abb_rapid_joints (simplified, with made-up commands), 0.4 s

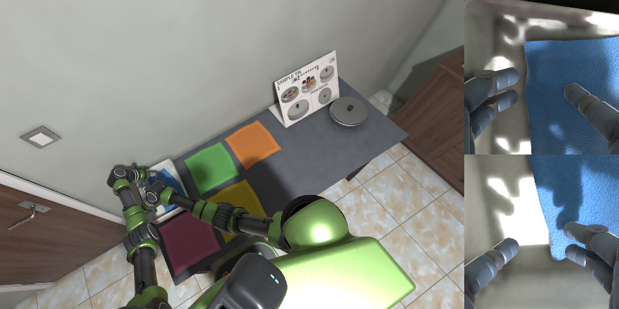R joints -38 36 58 30 -65 119, 582 218 839, 13 0 -99, 1 -100 0, 43, tips 0 -31 145, 12 29 146, -12 29 146. L joints 6 45 42 41 -84 78, 750 217 841, 16 0 -99, 0 -100 0, 42, tips 0 30 145, 12 -29 146, -12 -29 147. Torso joints 614. Base. Camera 74 -70 1980, 44 -15 -89, -49 -86 -10
T_ROB_R: MoveAbsJ [-38.0,36.3,57.6,29.5,-65.2,119.3], v10, fine, tool0;
T_ROB_R: g_MoveTo 42.5;
T_ROB_R: Set_thumb [0.0,-30.5,145.3];
T_ROB_R: Set_index [11.5,28.8,146.4];
T_ROB_R: Set_middle [-11.5,29.5,146.1];
T_ROB_L: MoveAbsJ [5.9,45.3,41.7,40.8,-84.2,77.5], v10, fine, tool0;
T_ROB_L: g_MoveTo 42.2;
T_ROB_L: Set_thumb [0.0,30.2,145.3];
T_ROB_L: Set_index [11.5,-28.9,146.3];
T_ROB_L: Set_middle [-11.5,-29.3,146.6];
Set_torso [614.2];
Set_base [0.0,0.0,0.0];

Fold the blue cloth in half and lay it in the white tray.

T_ROB_R: MoveAbsJ [-36.1,32.8,72.3,29.1,-75.6,123.3], v150, fine, tool0;
T_ROB_R: g_MoveTo 42.4;
T_ROB_R: Set_thumb [0.0,-31.1,145.2];
T_ROB_R: Set_index [11.5,28.6,146.2];
T_ROB_L: MoveAbsJ [3.8,42.3,56.0,40.9,-91.9,87.1], v150, fine, tool0;
T_ROB_L: g_MoveTo 42.0;
T_ROB_L: Set_thumb [0.0,30.3,145.2];
T_ROB_L: Set_index [11.5,-30.1,146.3];
T_ROB_L: Set_middle [-11.5,-28.9,146.5];
Set_base [0.0,-0.1,0.0];
